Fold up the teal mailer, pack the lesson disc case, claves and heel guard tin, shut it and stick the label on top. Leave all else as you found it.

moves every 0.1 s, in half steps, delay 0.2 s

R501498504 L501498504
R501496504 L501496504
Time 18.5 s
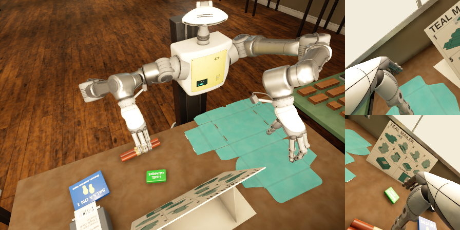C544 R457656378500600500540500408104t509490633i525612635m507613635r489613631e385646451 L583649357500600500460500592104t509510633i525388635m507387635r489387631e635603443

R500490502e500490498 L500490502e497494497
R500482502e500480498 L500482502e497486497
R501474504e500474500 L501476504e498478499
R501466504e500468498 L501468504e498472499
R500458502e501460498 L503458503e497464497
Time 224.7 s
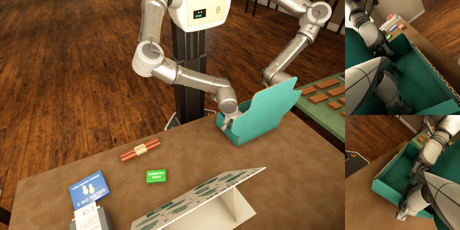C544 R554687411479597490588523541006t517534621i519564621m507548569r489547561e469590417 L591695431500600499585501553058t510500634i516398636m507453580r489456572e659594499

R493500504511502477500t501514495i501492497 Lt500489501i500509501
R490496502514502472500t500513496i501494498 Lt500492501i500508501m500500497r500500497
R490494500515502470500t501512496i501495498 Lt500495501i500505501m500500497r500500497
R491492498515502468500t500512496m500499499 Lt500497500i500504500m500500497r500500497
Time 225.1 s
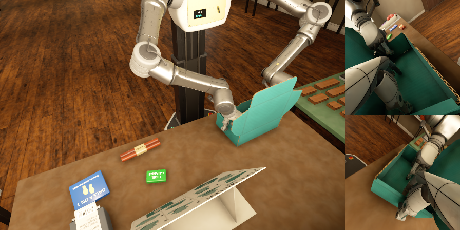C544 R554687412489599495590512542008t517533622i519564622m506550569r489546561e463591419 L591695431500600499585501553057t511499634i516398636m507453576r489456569e659594499

R491492498516502465500t501512496i501496498 Lt500498500i500502500r500499497
R489492496516502463500t501512496i500496498m500498499 Lt500499500m500499500r500500499
R488494495518502463500t501513495i500496498m500498499 Li500502500m500500502r500500501
R488496495518502463500t501513495i500496498 Lt500500501m500500503r500501502
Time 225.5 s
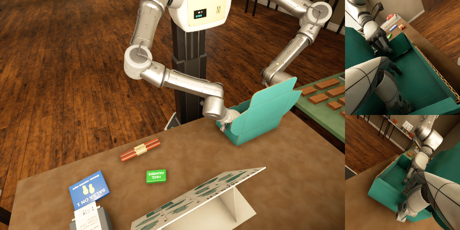C544 R555686412508600504590490542011t516531623i519564622m506552571r489546561e457595422 L591695431500600499585501553057t511498634i516398635m507453573r489456566e659594499

R491500496518502463500t501515495i501494498m500498499 Li500501500r500500503
R496502499516502463500t500512497i501493498e497562540 Lm500500502
R498504499514502466500t500510497i501492497m501498499 Lt500499500m500500502r500500502
R500504500514500472500t500509497i502490496m501498499
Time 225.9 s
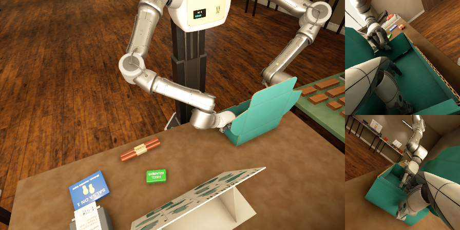C544 R553684412536592517583460538007t517536621i518566623m506551569r489546561e450610432 L591695431500600499585501553058t510500634i516400635m507453576r489456568e659594499

R500506502511500479500t500508498
R502512501t500508498m500499499 Lm500500501r500500501
R502516501t500508498i502489494 Li500499500
R503520503t500508499
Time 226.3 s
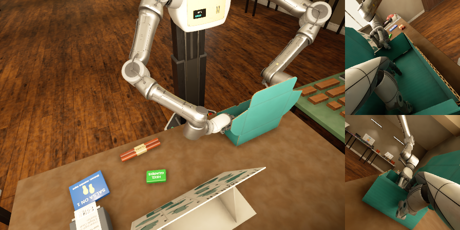C544 R553684412551583523575444535005t518537620i519567624m507549569r489546561e451616436 L591695431500600499585501553058t510500634i516400635m507453578r489456569e659594499

R505524503500500502500
R505528503499500506500
R505530505498500511500
R507532504497500513500
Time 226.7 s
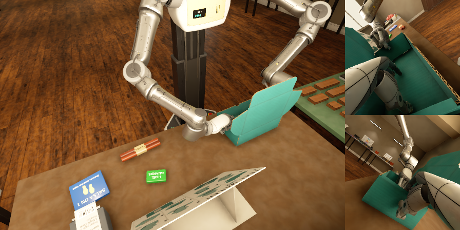C544 R553685411552583523575444535005t518537620i519567624m507550568r489546561e452617436 L591695431500600498585501553057t510499634i516399635m507453579r489456570e659594498

R510532506497500515500
R510532506496500517500
R510534506496498517500
R510534508499498515500e518492488
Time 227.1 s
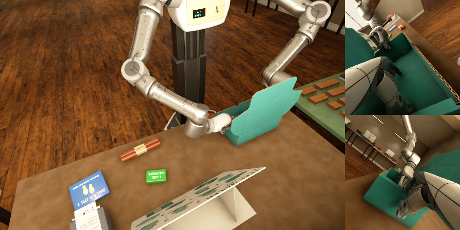C544 R553685411544588519580452537004t518538620i519565623m507551567r489546561e451613434 L591695431500600498585501553057t510499634i515399635m507453579r489456570e659594498

R510532506500500510500
hold
R508526506503500503500
hold
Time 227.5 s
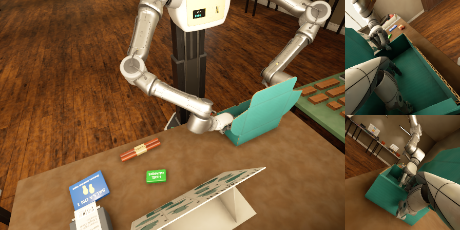C544 R554686411537592515583460539003t518537620i519562622m507550567r489546561e451609431 L591695431500600498585501553057t510499634i515399635m507453579r489456570e659594498

hold
Rt500508499
Rt500506499i500496498m500499501
R508524506t500502500i500499499m500500501 L504520509
R508520506t500499500i500501500 L504516509
R505514505m500500501 L502508510
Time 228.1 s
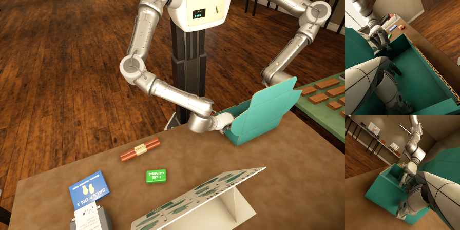C544 R554686411537592515583460539004t518536620i519562622m507551566r489546561e451609431 L591695431500600498585501553057t510499634i515399635m507453579r489456570e659594498

R505508505i500501500 L502494508
R505498505t500499500i500502500 L502476508t500501500
R503484505t499497500i499505500m500500502r500500501 L501456504t500502500m500500502r500500502
R501450504500500502500t499492501i499509501m500498505r500498504 L499440504
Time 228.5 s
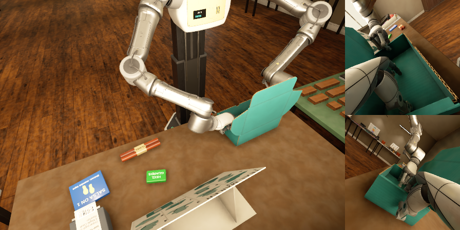C544 R554686412536592516583460538006t517535620i519563622m507551566r489546561e450609431 L592694432499600499584501553057t511499634i516398635m507453579r489456570e661593500

R497422503499502506500t499493502m500499506r500498507e480442476 L497428503t500501500i500499500
R495432503495506515500t499496502i499506501m500497508r500498507e486424466 L497418505
R493456504491508523500m500498508r500499506 L504416507
R492472502490510527500m500498506 L533432519500496502500
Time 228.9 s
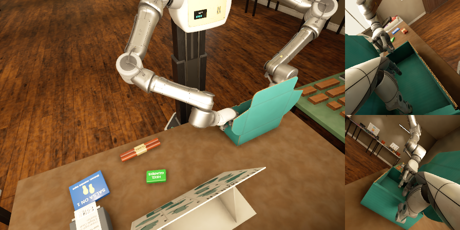C544 R554675412533593515585464537016t516528621i518571623m507549572r489544566e446598426 L592680432498600498584502554059t510500634i516398635m507453580r489456572e666585502

R494478501490512527500m500500504r500500502 L566454534499492504500
R495480503490512527500r500500501 L589478547499490504500
R493480506490512527500r500500501e525436474 L590494549499492504500
R495488505494508518500e519458483 L557498532499494502500
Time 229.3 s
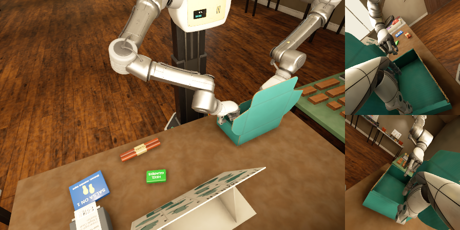C544 R552670411515599506593484532017t516528622i518573623m507547579r489544570e448581419 L601667437497600497582504557059t510500634i516397635m507453580r489456572e674574513

L519500512
hold
hold
hold
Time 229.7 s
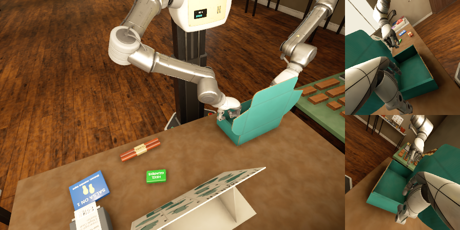C544 R551667412505600502596495528017t516528622i518574623m507547580r489544571e450576417 L611667442495600496580506560059t510500634i516397635m507453580r489456572e677571518

hold
R499496504 L499498506
R497496507 L498498509
hold
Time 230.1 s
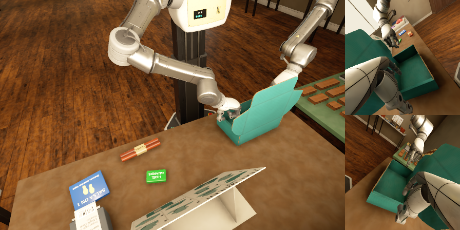C544 R551668411505600502596495528017t516528622i518574623m507547580r489544571e450576417 L611667442496600497580506560059t510500634i516397635m507453580r489456572e677571518

hold
hold
R456494490500510500500 L511476522501504498500
R414488475500520500500 L523452544503506497500
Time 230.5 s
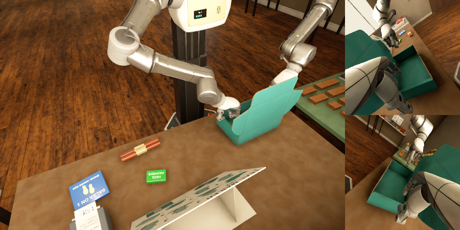C544 R550667412505600502596495528017t516528622i518574623m507547580r489544571e449576417 L611667443496600497580506560059t510500634i516397635m507453580r489456572e677571519

R393484472500524500500 L525438554503508495500e514420523
R393484474500524500500e457486518 L526440556503508495500e510420526
R394486470500524500500 L529440553503508495500
R396486469500524500500 L528446549505506497500
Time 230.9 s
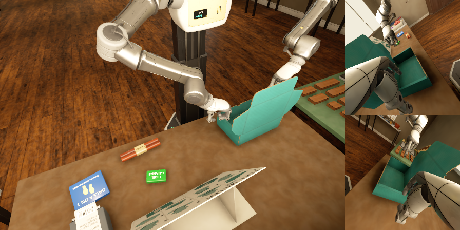C544 R533665406505600501599495515017t516528622i518574623m507547580r489544571e433570424 L616657451498600498583503556059t510500634i516397635m507453580r489456572e680556526

R396486469500524500500 L516466531
R398486471500524500500 L503488514
R398484469500524500500 L499498504502502500500
R396486469500522502500e455464537
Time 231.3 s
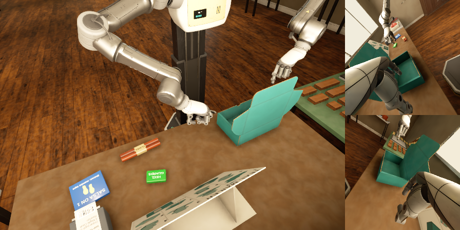C544 R511662399506600500600494497017t516528622i518574623m507547580r489544571e417563433 L621649459500600500584500554059t510500634i516397635m507453580r489456572e681548532

R397486471500522502500e462466538
R398484471500524502500e464472537
R398484471500524502500e468476536
R398484471500524500500
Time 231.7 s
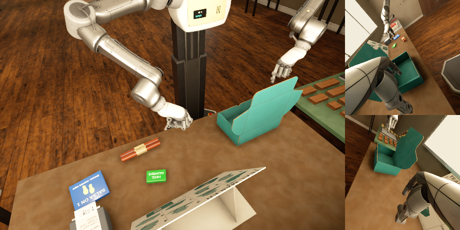C544 R489659392505600500598495480017t516528622i518574623m507547580r489544571e408555442 L620649459500600500585500553059t510500634i516397635m507453580r489456572e681547531

R398484469500524500500
R396484469500524502500
R397486471500522502500
R397486471500522502500 L500500502
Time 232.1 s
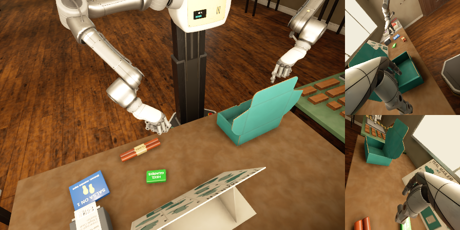C544 R467656385505600499593495463017t516528622i518574623m507547580r489544571e401551450 L620648459500600500585500553059t510500634i516397635m507453580r489456572e681548531

R398484469500524502500
R398484469500524500500
R398484469498524500500e495490512
R398484471500524502500
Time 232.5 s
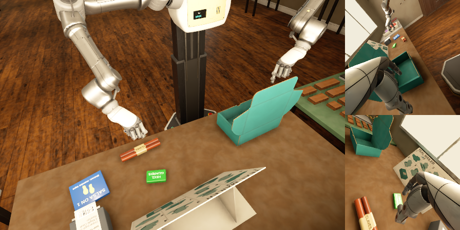C544 R445653378504600498585495447017t516528622i518574623m507547580r489544571e397550455 L620649459500600500585500553059t510500634i516397635m507453580r489456572e681548531

R398482469500524502500
R397486473500524502500
R398484471498524500500
R398482471498524500500
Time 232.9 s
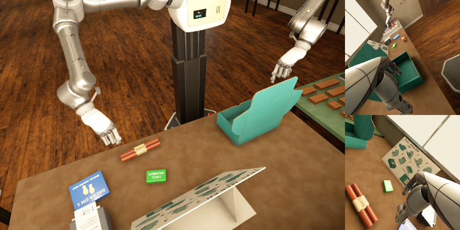C544 R423650371504600498574496433017t516528622i518574623m507547580r489544571e396549457 L620649459500600500585500553059t510500634i516397635m507453580r489456572e681547531

R398484471500524502500
R398484471500524502500
R398482471499524502500
R405484473499522502500
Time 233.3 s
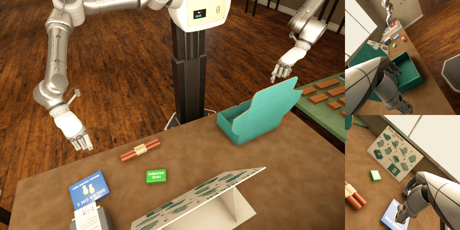C544 R404647364504600497563496422017t516528622i518574623m507547580r489544571e397552456 L620648459500600500585500553059t510500634i516397635m507453580r489456572e681547531

R441490483500514502500
hold
R500496502
hold
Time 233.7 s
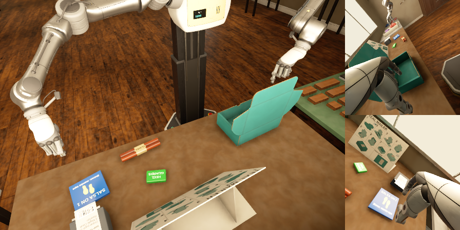C544 R385645358503600497551496414017t516528622i518574623m507547580r489544571e399559453 L620648459500600500585500553059t510500634i516397635m507453580r489456572e681547531

hold
hold
R502498501 L500498502
L502498501
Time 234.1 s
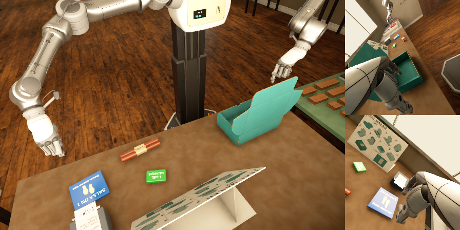C544 R385645358502600497551496414017t516528622i518574623m507547580r489544571e399559453 L620649459500600500585500553059t510500634i516397635m507453580r489456572e681547531

hold
hold
hold
R503500503 L500502502
R503512503e503516497 L500512502e499512494
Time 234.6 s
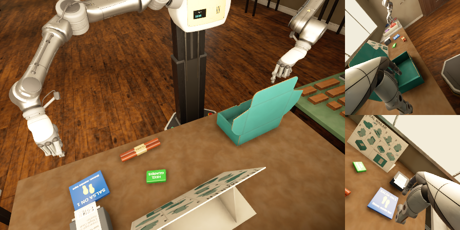C544 R385645358502600497551496414017t516528622i518574623m507547580r489544571e399558453 L621648459500600500585500553059t510500634i516397635m507453580r489456572e681547531

R500526502e503532497 L500528502e499528494
R500538502e503544495 L500542502e499542494
R500548502e503552495 L500550502e499550494
R503550503e503554495 L501552504e499552496
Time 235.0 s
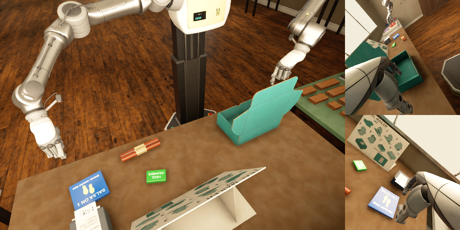C544 R385650358502600497551496414017t516528622i518574623m507547580r489544571e399564452 L621654458500600500585500553059t510500634i516397635m507453580r489456572e681552530

R501546504e501552498 L501548504e499548496
R501542504e501550498 L501546504e499548496
R501542504e503550497 L499544502e499548496
R500542502e503548497 L500542502e499546496
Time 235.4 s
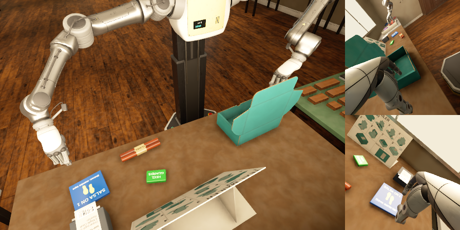C544 R385661358502600497551496414017t516528622i518574623m507547580r489544571e399575452 L621665459500600500585500553059t510500634i516397635m507453580r489456572e681563530

R500538502e503544497 L500540502e499542496
R501536504e501542498 L500540502e499540496
R503536503e501542498 L501538504e500542498
R503530503e501538498 L501532504e500536500
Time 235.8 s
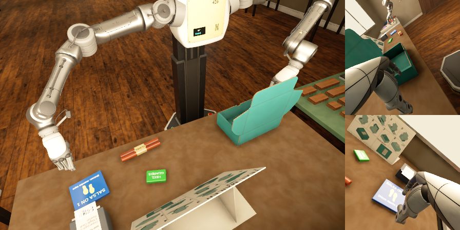C544 R385671358502600497551496414017t516528622i518574623m507547580r489544571e399584452 L621674458500600500585500553059t510500634i516397635m507453580r489456572e681572530

R500516502e500526500 L500518502e500524500
Le500510498
hold
hold
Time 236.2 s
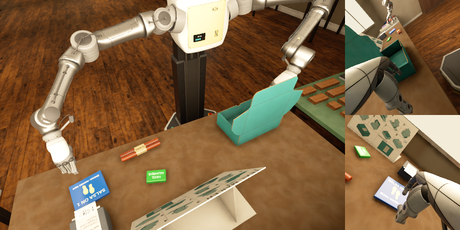C544 R385675358502600497551496414017t516528622i518574623m507547580r489544571e399589453 L621679458500600500585500553059t510500634i516397635m507453580r489456572e681577531

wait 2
Rt500499501i500503501m500500501
Rt497488507i499518503m499503510r500500505
Rt494469510i501540501m498527534r498507525
Rt492450503i504554493m498562538r497543548
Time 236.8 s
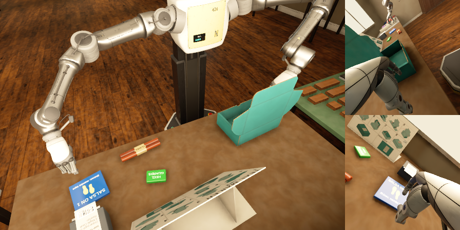C544 R385675358502600497551496414018t516527623i518575624m507547581r489544571e399589453 L621679458500600500585500553059t510500634i516397635m507453580r489456572e681577531

Rt492446486i506546488m500582523r497581539 L501500504
Rt495462483i507530487m502565502r501586514
Rr502556492
Ri502506496m501516493r502522491
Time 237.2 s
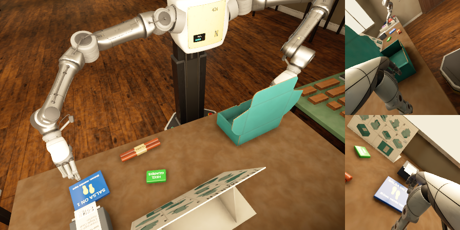C544 R385675358502600497551496414104t507475626i522633618m505617621r487600623e399589453 L621679459500600500585500553059t510500634i516397635m507453580r489456572e681578531

Rr501511493
Rt500497496
Rt500499498
hold
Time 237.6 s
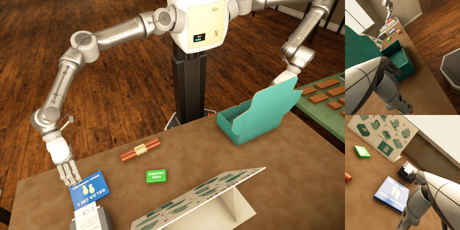C544 R385675358502600497551496414104t506462616i525642612m507642613r489640610e399589453 L621679459500600500585500553059t510500634i516397635m507453580r489456572e681578531

R513500493t500501501i500496503m500497503r500497504 L509492504500492500500
R536508469498496500500t500505503i500495505m500495505r500495505 L529474508500478500500
R555514448498492500500i500495505r500495505 L546460512498466500500
R562518440500492500500t501505504i500496505m500495505r500494505 L551456515498462500500
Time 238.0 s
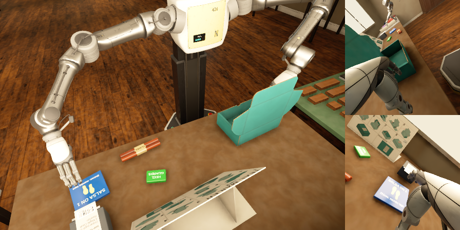C544 R387676356502600497551496414104t506461615i525640613m507641614r489642610e400591451 L622678459500600501582500557059t510500634i516397635m507453580r489456572e682576535

R551514453500494500500t500502501i500499500m500499500 L551456515500462500500
R527506477t499507504i500496502m500497501 L550456513500462500500
Rt500501501i500498502m500498502 L540462511498470500500
Rt499503502i500496503m500499501 L521480509
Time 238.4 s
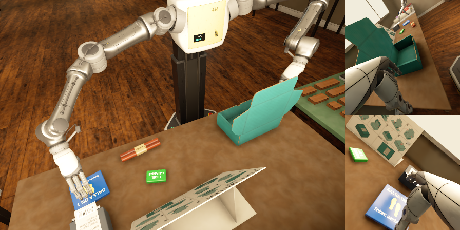C544 R398679345503600497556496417104t506467619i525636618m507636618r489635616e408598442 L633668461500600500564500577059t510500634i516397635m507453580r489456572e682573550

Rt500498499i500500501m500500502 L505494503500496500500
Rm500500501
hold
Rt500499499
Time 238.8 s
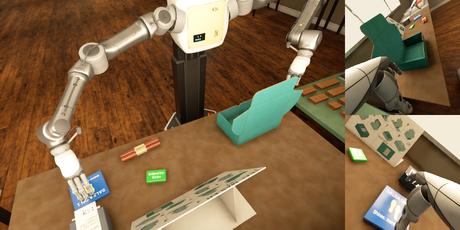C544 R398679345503600497555496417104t507469620i525633620m507635620r489634617e408598442 L637664462500600500555500583059t510500634i516397635m507453580r489456572e682572553

R501496504
R501498504
R497520507e514512489 L501500504
R492544508499502502500
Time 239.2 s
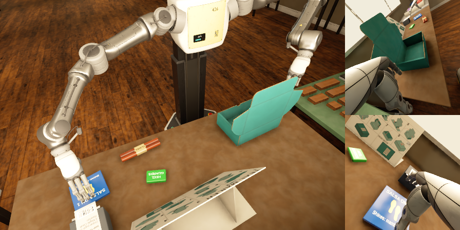C544 R398679345503600497555496417104t506468619i525634620m507635621r489634617e408598442 L637665462500600500555500583059t510500634i516397635m507453580r489456572e682572553

R493552506
R496548507
R499540506
R501534504
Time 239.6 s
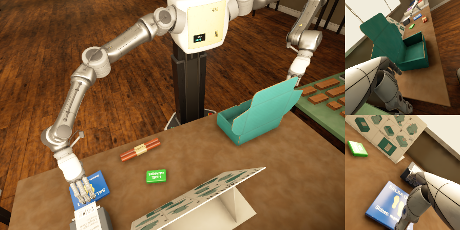C544 R397688346502600496555496416104t506468619i525634620m507635621r489634617e412605440 L637665462500600500556500583059t510500634i516397635m507453580r489456572e682572553

R500526502
R500518502
R503510503
hold
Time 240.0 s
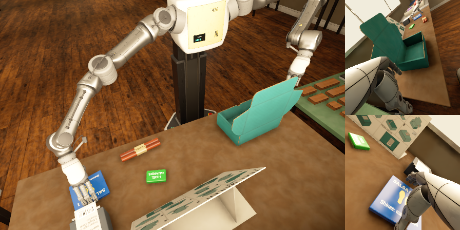C544 R396696346502600496555496416104t506468619i525634620m507635621r489634617e418612436 L637665462500600500556500583059t510500634i516397635m507453580r489456572e682572553

hold
hold
hold
hold
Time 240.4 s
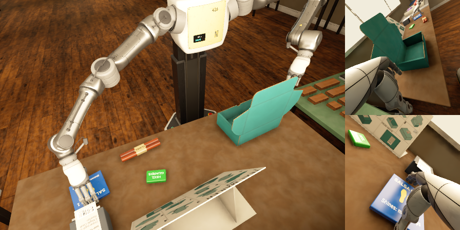C544 R396697346502600496555496416104t506468619i525634620m507635621r489634617e418612436 L637665462500600500556500583059t510500634i516397635m507453580r489456572e682572553

hold
R501494504
hold
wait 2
Rt500501504i500496503m500496503r500497503
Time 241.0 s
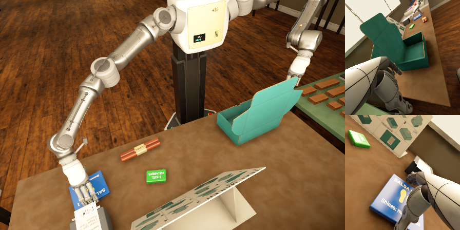C544 R396697346502600496555496416104t506468619i525634620m507635621r489634617e418612436 L637665462500600500556500583059t510500634i516397635m507453580r489456572e682572553

Rt500505506i500494505m500494505r500495504
Rt500506505r500495504
Rt501506503i500495504m500495504r500495504
Ri500494504m500494504r500495504
Rt500502501i500494504m500494504r500495504
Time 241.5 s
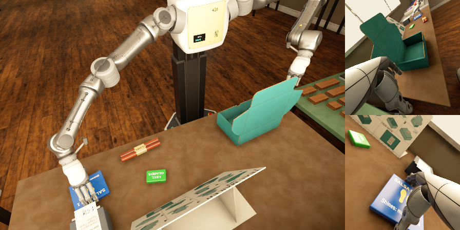C544 R396697346502600496555496416104t507473625i524628625m507629626r489629621e418612436 L637665462500600500556500583059t510500634i516397635m507453580r489456572e682572553

Rt500501500i500494504m500494504r500495504
Rt500503500i500495503m500495503r500495504
Rt501504501i500494503m500495503r499494504
Rt501505501i500494503m500495503r499493504
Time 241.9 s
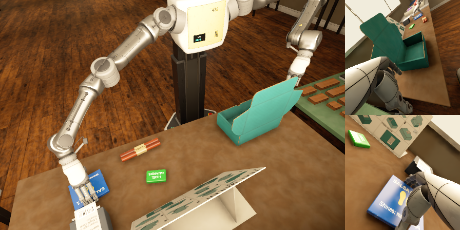C544 R396697346502600496555496416104t507475626i524622629m507622630r489624626e418612436 L637665462500600500556500583059t510500634i516397635m507453580r489456572e682572553

Rt501505502m500495503r500493503
Rt500500499i500501499m500494503r500493502
Rt500499500m500493503r500499500
Rm500493502
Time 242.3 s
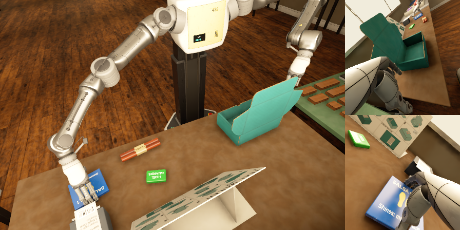C544 R396696346502600496555495416104t508479627i524618631m506618633r489617630e418612436 L637665462500600500556500583059t510500634i516397635m507453580r489456572e682572553

R501500506i500502499m500492501
Ri500502499m500492501
R501500506t500502501m500497501 L500498502
Rt500507503i500498501m500496501r500498500
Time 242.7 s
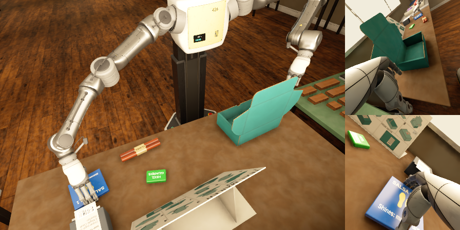C544 R396696346502600495555495416104t507477626i525620630m506617634r488617629e417612437 L637665462500600500556500583059t510500634i516397635m507453580r489456572e682572553

Rt500513504i500494502m500495501r500498501
Rt499513504i500493502m500493501r500497501
R503500503502500500500t499514503i500493503m500489502
Rt499512503i500493503m500488502r501494501
